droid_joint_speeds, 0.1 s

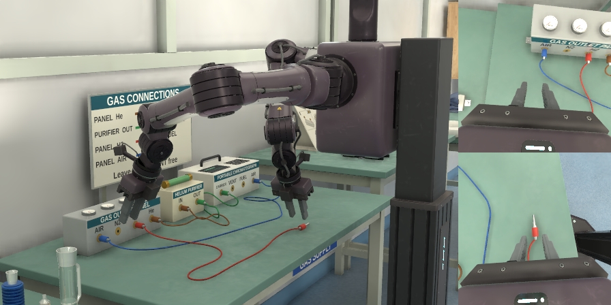R joints 100 -5 -129 116 -71 5 120, 272 -102 795, -3 -42 -91, -100 7 0, 31. L joints 96 77 -112 109 -51 -16 -64, 513 368 865, 43 -1 -90, -1 -100 0, 31. Torso joints 701. Base. Camera -528 1592 1307, 51 -84 -17, -85 -52 0

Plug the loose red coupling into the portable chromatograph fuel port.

[-0.19, -0.01, -0.24, -0.08, 0.11, -0.24, -0.11, 0.71, 0.00, 0.00, 0.00, 0.00, 0.00, 0.00, 0.00, 0.72, 0.000, 0.000, 0.000, 0.00]
